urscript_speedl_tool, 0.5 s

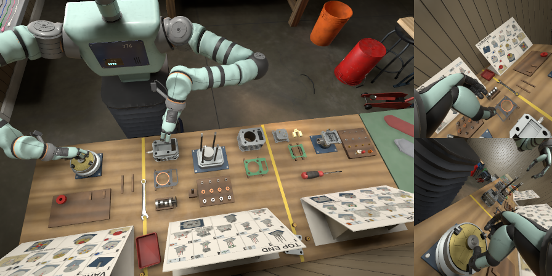R -489 859 323, 0 100 3, 99 0 15, 25, tips 13 13 90, 13 65 91, 5 37 62. L -119 686 355, -26 97 1, 3 0 100, 30, tips 13 -18 105, 18 -61 105, 4 -60 105. Base. Camera 965, 4 89 44, 100 -5 0

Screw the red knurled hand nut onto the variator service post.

speedl(in_tool([0.002, 0.000, -0.021, 0.00, 0.00, 0.00]), a=5) # right
rq_move(174) # right
set_thumb([0.000, 0.000, 0.000]) # right
set_index([0.000, 0.000, 0.000]) # right
set_middle([0.000, 0.000, 0.000]) # right
speedl(in_tool([0.000, 0.000, 0.000, 0.00, 0.00, 0.00]), a=5) # left
rq_move(161) # left
set_thumb([0.000, 0.000, 0.000]) # left
set_index([0.000, 0.000, 0.000]) # left
set_middle([0.000, 0.000, 0.000]) # left
set_base([0.000, 0.000, 0.000])
